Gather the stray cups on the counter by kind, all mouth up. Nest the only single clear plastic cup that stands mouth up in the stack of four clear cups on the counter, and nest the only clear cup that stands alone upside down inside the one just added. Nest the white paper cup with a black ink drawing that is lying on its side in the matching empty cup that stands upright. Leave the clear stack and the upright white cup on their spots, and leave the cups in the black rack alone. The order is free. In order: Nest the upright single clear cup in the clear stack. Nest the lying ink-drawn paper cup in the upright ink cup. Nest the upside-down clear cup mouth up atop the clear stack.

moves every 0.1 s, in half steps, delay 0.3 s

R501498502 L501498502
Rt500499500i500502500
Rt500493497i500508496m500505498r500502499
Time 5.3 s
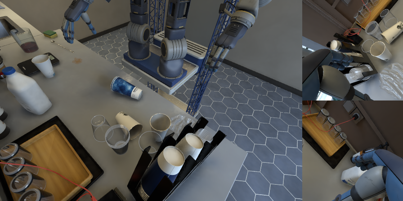C549 R441568382500600500433500426081t513490603i518589604m503590605r489590602e489515478 L561572354500600500567500574081t513510603i518411604m503411605r489410602e538515439

Rt500486493i500514492m500512494r500508496
Rt499483489i500519487m500516489r500512493
Rt500485488i500515489m500515488r500518487
Rt499492492i500510491m500511491r500513490
Rt501496495r500509493
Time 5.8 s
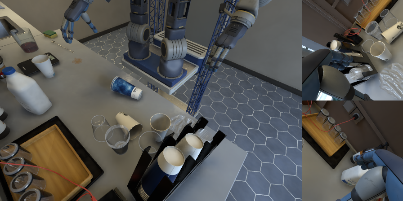C549 R441568382500600500433500426081t513481599i518597601m503597602r489594600e489515478 L561572354500600500567500574081t513510603i518411604m503411605r489410602e538515439

Rr500504497
Lt500499500i500501500m500501500r500501500
L490500491t500489501i500512501m500512500r500512500
L470500474502498499500i500514501
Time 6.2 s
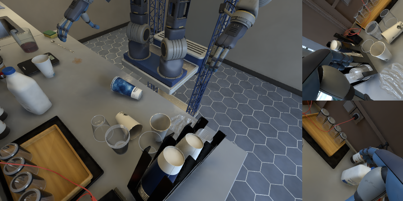C549 R441568382500600500433500426081t513469589i518610590m503610591r489610589e489515478 L561572354500600500567500574081t513510603i518411604m503411605r489410602e538515439

L451498455503496497500t500486501i500513501m500512500r500512500
L436498441503496497500t500488500i500511500m500512500r500512500
L427500434503496497500t500488500i500511500m500512500r500512500
L425500432503496497500t500489500i500510500m500512500r500512500
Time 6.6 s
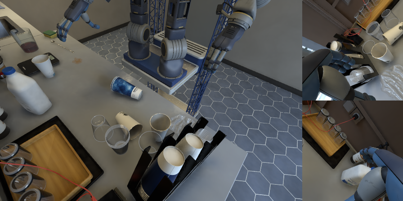C549 R441568382500600500433500426081t513469589i518610590m503611591r489611588e489515478 L557572350501600501566499575066t513501604i518423605m503421605r489421602e538515438

L425506432503496497500t500489500i500510500m500511500r500511500
L425514432504494499500i500506500m500505500r500505500
L428530436502494499500t500497500i500504500m500505500r500505500
L434548442501496497500m500501500
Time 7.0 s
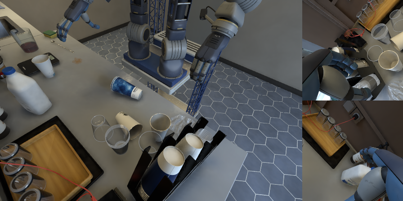C549 R441568382500600500433500426081t513469589i518610590m503611591r489611588e489515478 L541572336503600504564494577039t513487605i518436606m503435605r489435602e538515431

L442564448501496497500t500496499i500504499m500503499r500502500
L448572452501496497500t500499500i500501500m500501500
L449576456501498497500t500499500
L450576458502498499500
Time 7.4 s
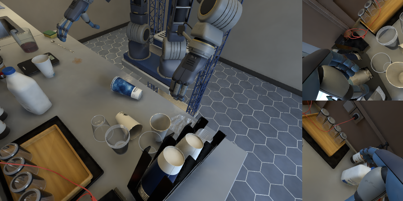C549 R441568382500600500433500426081t513469589i518610590m503611591r489611588e489515478 L526581322505600507561491579029t513482605i518441606m503440605r490441602e538516419

L452578457502498499500i500499500
L451578455501496497500
L452576457501496497500
L454572458502498499500
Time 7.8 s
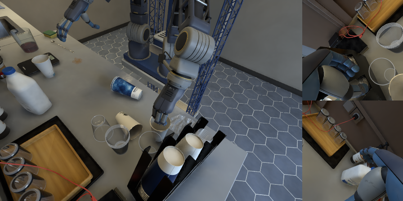C549 R441568382500600500433500426081t513469589i518610590m503611591r489611588e489515478 L514598312506599509559489580026t513480605i518442606m503441605r490441602e536519404

L460564463502498499500
L468550473501498497500
L480530484
hold
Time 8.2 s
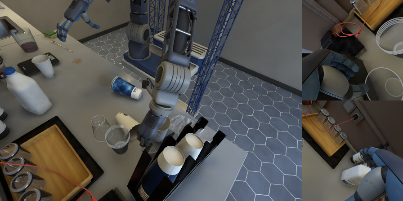C549 R441568382500600500433500426081t513469589i518610590m503611591r489611588e489515478 L504614302507599512557486581027t513481605i518441606m503441605r490441602e532526389

L500500500
hold
hold
hold
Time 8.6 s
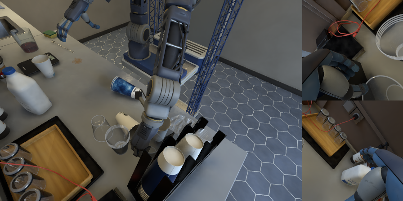C549 R441568382500600500433500426081t513469589i518610590m503611591r489611588e489515478 L500620299508599512556485581027t513481605i518441606m503441605r490441602e528530382

hold
L503496503
L503494503
L503496503
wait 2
L501518502
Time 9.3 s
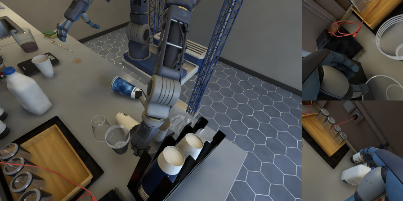C549 R441568382500600500433500426081t513469589i518610590m503611591r489611588e489515478 L500620299508599512556485581027t513481605i518441606m503441605r490441602e528530382

L501540502
L501550502
L499548503
L501542502500498500500
L501532502
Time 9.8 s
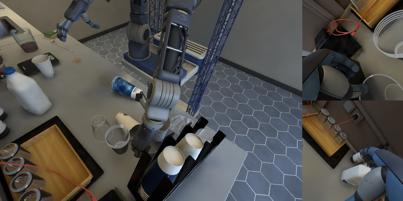C549 R441568382500600500433500426081t513469589i518610590m503611591r489611588e489515478 L500624299509599512556485581027t513481605i518441606m503441605r490441602e529531380

L501516502
hold
hold
L501498502
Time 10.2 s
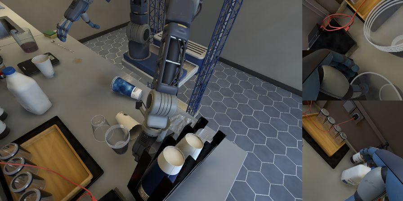C549 R441568382500600500433500426081t513469589i518610590m503611591r489611588e489515478 L500634299508599512555485582027t513481605i518441606m503441605r490441602e529534376

Lt500495500i500506500m500505500r500505500
hold
Lt500495500i500506500m500505500r500505500
Lt500495500i500506500m500506500r500506500
Lt500496500i500506500m500505500r500505500
Lt500495500i500506500m500506500r500506500
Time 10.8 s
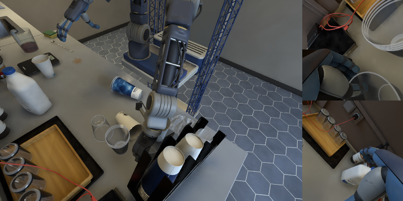C549 R441568382500600500433500426081t513469589i518610590m503611591r489611588e489515478 L500634299508599512556485582020t513477605i518445606m503445605r490444602e529535376

Lt500495500i500507500m500506500r500506500
Lt500495500i500506500m500506500r500506500
Lt500495500i500505499m500506500r500506500
Lt500495500
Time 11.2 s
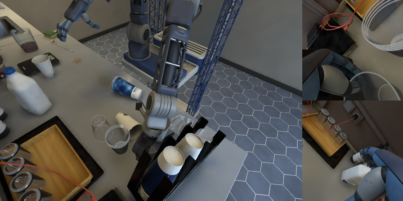C549 R441568382500600500433500426081t513469589i518610590m503611591r489611588e489515478 L500634299508599512555485582008t513472605i518452606m503451606r490450602e529535376

L500494500m500501499r500504500
L499474496t500494497i499504498m500501498r500504499
L497450492t501489495i499508497m500503498
L496426493501502502500t501487494i499510496m500504498
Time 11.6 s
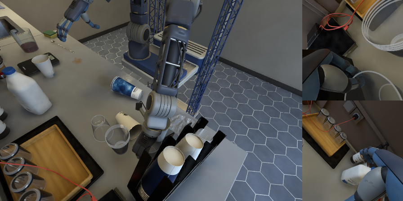C549 R441568382500600500433500426081t513469589i518610590m503611591r489611588e489515478 L500634299508599512555485582000t513468605i518457606m503457606r489457603e529535376

L496410493r500501500
L496402493500500500500
L490402495
L475406502
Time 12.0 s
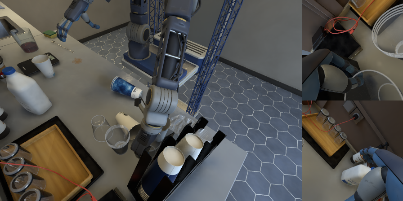C549 R441568382500600500433500426081t513469589i518610590m503611591r489611588e489515478 L499625298508599512556485582000t513466604i517458605m503458605r489461602e528532379

L458414508502500499500
L436432515
L420452520
L415484522
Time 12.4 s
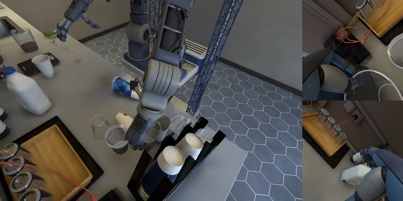C549 R441568382500600500433500426081t513469589i518610590m503611591r489611588e489515478 L496604296508599512556485582000t513466604i518458605m503458605r489461602e526528385

L417510522
L432522518
L452518514500500500500
L475512508
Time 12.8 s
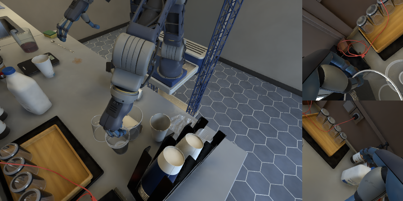C549 R441568382500600500433500426081t513469589i518610590m503611591r489611588e489515478 L480594300508599513556485581000t513466604i518458605m503458605r489461602e520528389

hold
hold
hold
L503520501
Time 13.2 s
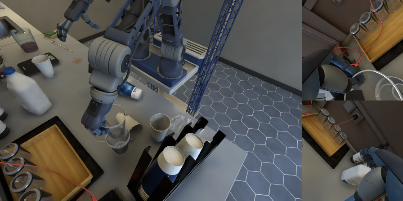C549 R441568382500600500433500426081t513469589i518610590m503611591r489611588e489515478 L469599303509599513556484581000t513466604i518458605m503458605r489461602e515529388

L504546501498500501500
L504568501499500503500
L503578501499500503500
L503572501
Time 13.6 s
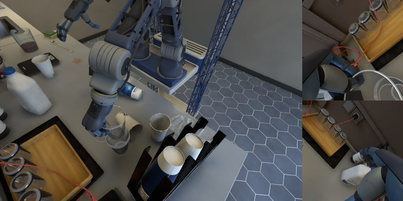C549 R441568383500600500433500426081t513469589i518610590m503611591r489611588e489515478 L469602303508599513556484581000t513466604i518458605m503458605r489461602e515529388

L501556502
L503542501
L501532502
L501518502
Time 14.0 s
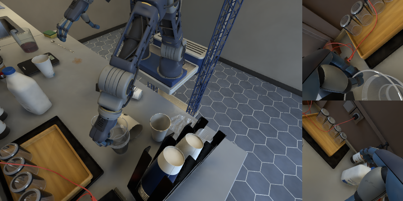C549 R441568382500600500433500426081t513469589i518610590m503611591r489611588e489515478 L470618303507599513556486582000t513466604i518458605m503458605r489461602e514532384

hold
hold
hold
hold
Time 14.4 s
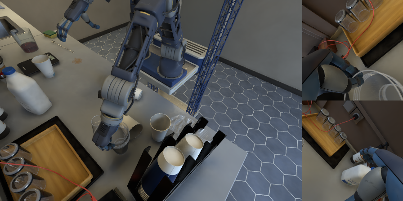C549 R441568382500600500433500426081t513469589i518610590m503611591r489611588e489515478 L470624303507599513556486582000t513466604i518458605m503458605r489461602e513534381

Lt501491497i499507497m500502499
Lt500497499i500502499m500501500
Lt500501500i500499500m500499500r500499500
Lt500503500i500496500m500497500r500496500
Lt500505500i500495500m500494500r500494500
Lt500508500i500489500m500491500r500489500
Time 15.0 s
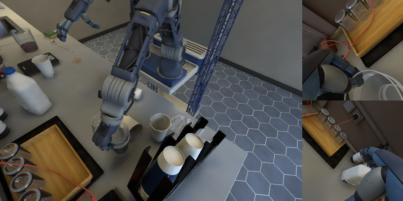C549 R441568382500600500433500426081t513469589i518610590m503611591r489611588e489515478 L470624303507599512556486582000t512467604i518458605m503458605r489461602e513534381

Lt500506500i500492500
Lt500503500r500492500
Lr500495500
hold
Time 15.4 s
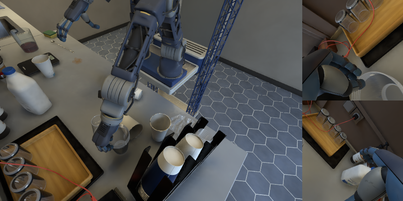C549 R441568382500600500433500426081t513469589i518610590m503611591r489611588e489515478 L469624303507599512556486582010t512473604i518450605m503451605r489453602e513534381

hold
R508506497501490502500t499506506i500486510m500488509r500487509 L505472503t500512500i500488500m500487500r500488500
R515514493503480503500t499512509 L514442504t500518500i500482500r500482500
R519520487504474505500t500511509i500486510m500487509r500487509 L527418504m501486500
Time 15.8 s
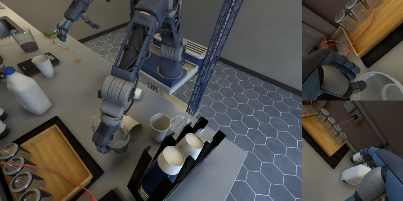C549 R441568382500600500433500426081t513469589i518610590m503611591r489611588e489515478 L469624303507599512556486582014t512474604i518447605m503448605r489447602e513534381

R522522484504468505500i500494504m500494504r500495503 L539410504m501491500
R524524484504464505500t500504503i500495503m500495503r500496503 L554408505m500494500
R524526484506464504500t500503501m500496502r500496502 L565410506
R524528484506462506500t500505502r500497502 L568412507
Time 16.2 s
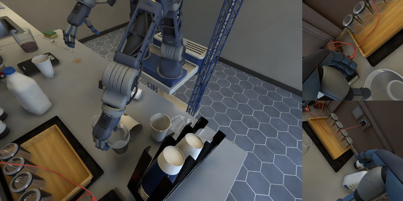C549 R444572380497600502445500416081t513479597i518597600m503598600r489598597e488515477 L473611303507599512556486582045t512490604i518431605m503434605r489431602e516531385

R523526482504462507500t500503501i500495502m500496502 L570414506
R526526483504464505500t500496498i500499500m500499501 L571414506
R526526483506464504500t500501501 L572414507
R524528484506464504500t500508503i500496501m500498500 L572416507
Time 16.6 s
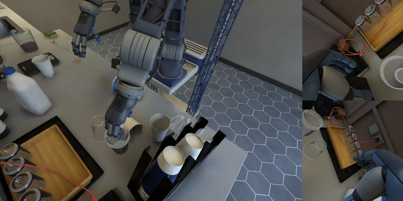C549 R448578376492600505471503404081t513484600i518593602m503594603r489594600e487515474 L487592304507599512556486582050t512492604i518429605m503430605r489429602e524525392

R524526484504464505500t500503501i500502499m500501499 L574418507
R524526484504464505500 L580426507
R524526484506462506500t500497499m500502500 L587436507
R524526484506462506500 L597454507
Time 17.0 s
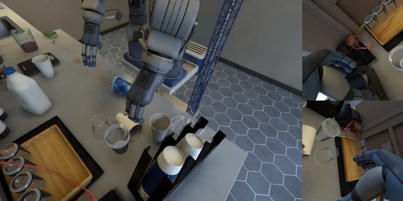C549 R453584372487599506497506400081t513488602i518589603m503592604r489594600e484515469 L502574305507599512556486582050t512492604i518429605m503429605r489429602e530522398

R524526484504464505500 L606472509
R524526484504464505500 L608486508
R524526484506464504500 L608494508
R524528484506464504500 L608498508
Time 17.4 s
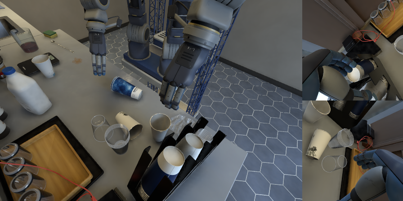C549 R458590368481598506525511404081t513486601i518593602m503594603r489594600e482516464 L522562305507599512556486582050t512492604i518429605m503429605r489429602e535521400

R524526484504462507500 L602500508
R524526484504462507500 L585500507
R525526485506464504500 L563498506
R523526486506464504500 L535498505
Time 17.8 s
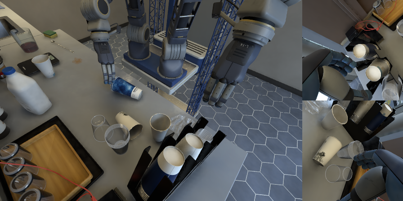C549 R463596363476597504549516415081t513486601i518593602m503594604r489594600e480517457 L545561307507599512556486582050t512492604i518429605m503429605r489429602e541521399

R522526484504464505500
R524526484504464505500
R524526484506464506500
R525528485506464506500
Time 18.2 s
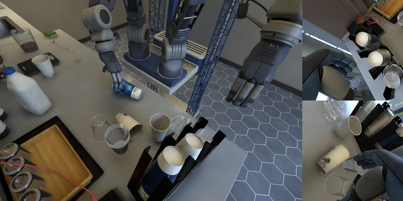C549 R468602359471596500570521432081t513486601i518593602m503594604r489594600e477520449 L557561307507599512556486582050t512492604i518429605m503429605r489429602e545522397

R525528485504464505500
R522526484504464505500
R522526484506464506500
R522526484506462506500
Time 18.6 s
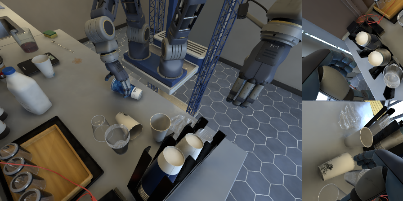C549 R473608355467594496585527455081t513486601i518593602m503594604r489594600e474523441 L556561307507599512556486582050t512492604i518429605m503429605r489429602e545522397

R524526484504462505500
R525526485504464505500
R523526486506464504500
R522526484506464506500
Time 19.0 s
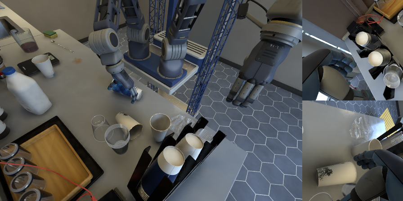C549 R477614351465593490593532481081t513486601i518593602m503594604r489594600e472528432 L556561307507599512556486582050t512492604i518429605m503429605r489429602e545522397

R522526484504464507500
R523526486504464505500
R522526484506464504500
R522526484506464506500
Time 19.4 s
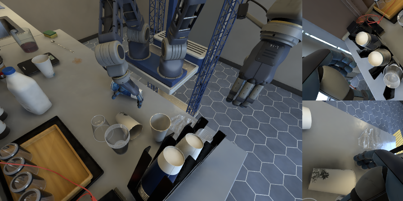C549 R482620347465592485593536508081t513486601i518593602m503594604r489594600e471533424 L556561307507599512556486582050t512492604i518429605m503429605r489429602e545522397

R522526484504464507500
R523524486504464505500
R521524487504466505500
R517520488503472503500
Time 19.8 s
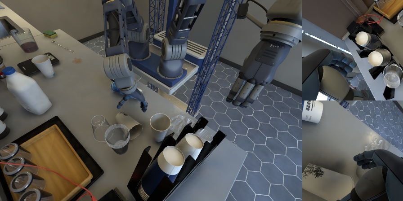C549 R487626343466592479585539535081t513486601i518593602m503594604r489594600e472540415 L556561307507599512556486582050t512492604i518429605m503429605r489429602e545522397

R512514492503478503500
R508506497
hold
R501498502500500500500
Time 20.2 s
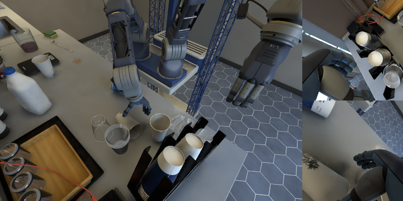C549 R491631339469592474574540554081t513486601i518593602m503594604r489594600e474547409 L556561307507599512556486582050t512492604i518429605m503429605r489429602e545522397

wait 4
R499498504
R499496504
hold
L499498504
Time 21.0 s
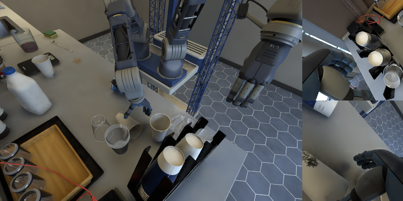C549 R491632339469592474572540557081t513486601i518593602m503594604r489594600e475548407 L556561307507599512556486582050t512492604i518429605m503429605r489429602e545522397

hold
hold
R492522496e503512491
R484548489
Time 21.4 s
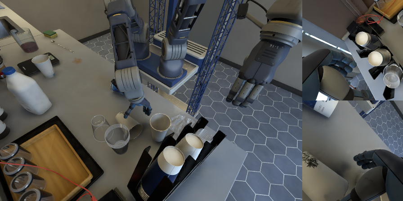C549 R491632339469592474572540557081t513486601i518593602m503594604r489594600e475548408 L556561307507599512556486582050t512492604i518429605m503429605r489429602e545522397

R480562484500502500500 L501498502
R477562482
R480552485498502501500
R486536490
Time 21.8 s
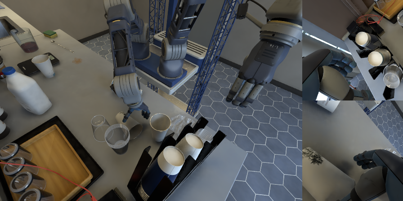C549 R489639337469592474572540557081t513486601i518593602m503594604r489594600e475551405 L556561307507599512556486582050t512492604i518429605m503429605r489429602e545522397

R492518496
hold
R501498502
hold
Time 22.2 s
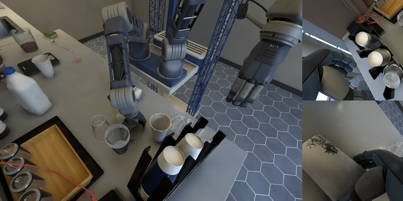C549 R485649334469591474572540556081t513486601i518593602m503594604r489594600e473558401 L556561307507599512556486582050t512492604i518429605m503429605r489429602e545522397

Rt500504502i500496503m500493502r500494502
Rt500511503i500490503m500487501r500488502
Rt500511503i500489503m500488501
Rt500509502i500491502m500487501r500487501
Ri500486501m500487501r500487500
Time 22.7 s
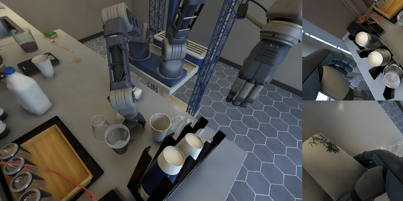C549 R485649334469591474572541556081t513487602i518591603m503590605r489591601e473559400 L556561307507599512556486582050t512492604i518429605m503429605r489429602e545522397

Rt500491497i500488500m500500501r500500501
Rt499494498i500494500m500501500r501500500
Rt499501500i500505500m500501499r501500500
Rt500507502i500506500m500498499r500501499
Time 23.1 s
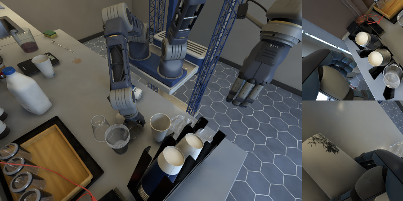C549 R485649334469591474572541556071t513492604i518576606m503576606r489577602e473559400 L556561307507599512556486582050t512492604i518429605m503429605r489429602e545522397

Ri500501500m500497499r499500500
Rt500504502m500498500r500499500
Rt500508503i500493500m500493500r500499500
R501494504
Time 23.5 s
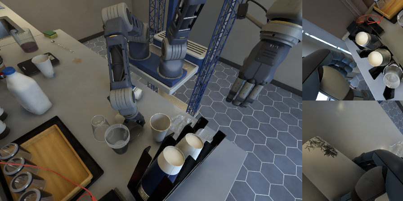C549 R485649334469591474572541556073t513492603i518578606m503577605r490579602e473559400 L556561307507599512556486582050t512492604i518429605m503429605r489429602e545522397

R500474513r500499500
R501448521496502499500t500508502i500497500m500495500
R507422527486506496500
R514410529478510492500i500497500
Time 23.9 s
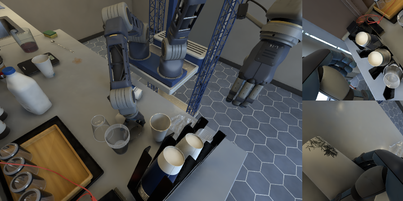C549 R485649334469591474572541556070t513492604i518574606m503576605r490578602e473559400 L556561307507599512556486582050t512492604i518429605m503429605r489429602e545522397

R520412527472514492500
R523418524468514492500
R525422523467514490500
R524424521467514490500
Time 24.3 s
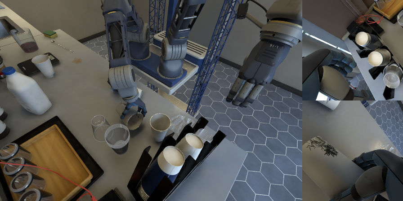C549 R487632339470589465577544547068t513494605i518574606m503575605r490578602e472545411 L556561307507599512556486582050t512492604i518429605m503429605r489429602e545522397

R526424521466514492500
R526424521466514492500
R524426521465514491500t499504501i500497500r500499500
R524428521465514491500
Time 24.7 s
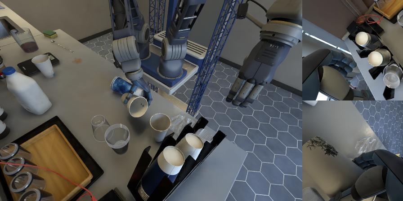C549 R493615343471579447583548526067t513494605i518573606m503575606r490578602e473530428 L556561307507599512556486582050t512492604i518429605m503429605r489429602e545522397

R526436515468514492500
R527450506468514492500
R530476494465514491500
R530498484465514491500
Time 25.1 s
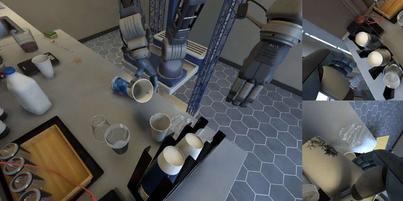C549 R498599346468565431588547504067t513494605i518573605m503574606r490577602e477521446 L556561307507599512556486582050t512492604i518429605m503429605r489429602e545522397

R530512477466516492500
R531516473466516492500
R533516472465514491500e478520446
R533516472465514491500e475528437
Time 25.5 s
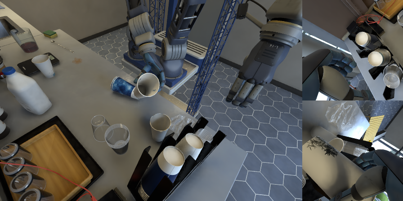C549 R504595343464549421590540483066t512495605i518573605m503574606r490577602e479519451 L556561307507599512556486582050t512492604i518429605m503429605r489429602e545522397

R530516471464514493500
R532516470464514493500
R532516470465514491500
R531516473468514492500
